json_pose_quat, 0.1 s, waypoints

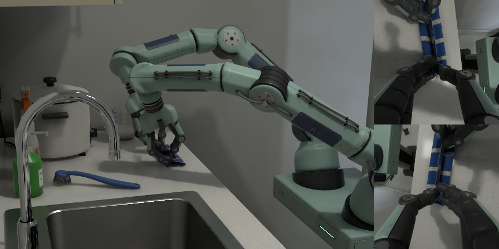R 582 -286 950, -35 26 -90, 94 10 -33, 0, tips 0 -4 177, 15 8 179, -15 16 176. L 581 -149 950, -34 -26 -90, -94 9 33, 0, tips 0 5 176, 15 -9 179, -15 -14 176. Camera 1055 1606 1544, -28 -92 -27, -96 29 1
{"right": {"position": [0.582, -0.286, 0.950], "rotation": [0.219, -0.672, -0.707, 0.026], "gripper": 0.000, "thumb": [0.000, -0.004, 0.177], "index": [0.015, 0.008, 0.179], "middle": [-0.015, 0.016, 0.176]}, "left": {"position": [0.581, -0.149, 0.950], "rotation": [0.217, 0.674, -0.705, -0.026], "gripper": 0.000, "thumb": [0.000, 0.005, 0.176], "index": [0.015, -0.009, 0.179], "middle": [-0.015, -0.014, 0.176]}}

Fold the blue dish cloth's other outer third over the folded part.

{"right": {"position": [0.587, -0.286, 0.950], "thumb": [0.000, -0.015, 0.176], "index": [0.015, 0.014, 0.177], "middle": [-0.015, 0.021, 0.177]}, "left": {"position": [0.586, -0.149, 0.950], "rotation": [0.215, 0.674, -0.706, -0.024], "thumb": [0.000, 0.015, 0.176], "index": [0.015, -0.015, 0.177], "middle": [-0.015, -0.020, 0.178]}}
